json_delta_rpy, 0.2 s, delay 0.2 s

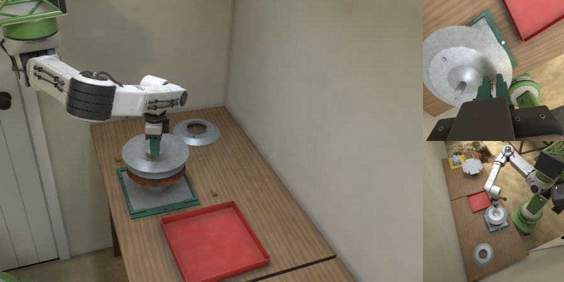R 585 -209 217, 0 0 -100, -62 -78 0, 14. Base. Camera 5 -1142 1044, 54 61 -58, 78 -63 6

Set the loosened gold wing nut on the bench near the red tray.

{"arm": {"position": {"x": -1.5, "y": 3.4, "z": -8.2}, "grip": 0.19}}
